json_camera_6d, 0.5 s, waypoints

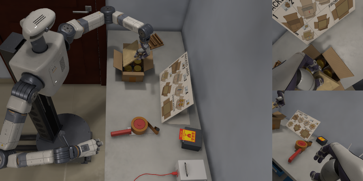R -222 293 1404, 16 24 96, 92 -38 -6, 31, tips 15 24 124, 24 70 126, 6 69 125, -10 41 66, -21 39 59. L 9 -222 1758, -66 45 60, -75 -36 -55, 4, tips 14 -32 124, 23 -51 125, 6 -50 125, -10 -43 55, -22 -42 50. Base. Camera 1550, 7 -58 -81
{"right": {"position": [-0.222, 0.293, 1.404], "rotation": [-0.346, -0.894, 0.284, 0.925, -0.376, -0.059], "gripper": 0.031, "thumb": [0.015, 0.024, 0.124], "index": [0.024, 0.070, 0.126], "middle": [0.006, 0.069, 0.125], "ring": [-0.010, 0.041, 0.066], "little": [-0.021, 0.039, 0.059]}, "left": {"position": [0.009, -0.222, 1.758], "rotation": [0.027, 0.817, -0.576, -0.752, -0.363, -0.551], "gripper": 0.004, "thumb": [0.014, -0.032, 0.124], "index": [0.023, -0.051, 0.125], "middle": [0.006, -0.050, 0.125], "ring": [-0.010, -0.043, 0.055], "little": [-0.022, -0.042, 0.050]}, "base": [0.000, 0.000, 0.000]}

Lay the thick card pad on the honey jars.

{"right": {"position": [-0.222, 0.294, 1.404], "rotation": [-0.346, -0.894, 0.284, 0.925, -0.376, -0.060], "gripper": 0.030, "thumb": [0.015, 0.024, 0.124], "index": [0.024, 0.070, 0.126], "middle": [0.006, 0.069, 0.125], "ring": [-0.010, 0.041, 0.066], "little": [-0.021, 0.039, 0.060]}, "left": {"position": [0.012, -0.202, 1.786], "rotation": [0.003, 0.804, -0.595, -0.715, -0.414, -0.563], "gripper": 0.000, "thumb": [0.016, -0.061, 0.112], "index": [0.021, -0.041, 0.120], "middle": [0.004, -0.036, 0.116], "ring": [-0.010, -0.043, 0.056], "little": [-0.021, -0.041, 0.051]}, "base": [0.000, 0.000, 0.000]}
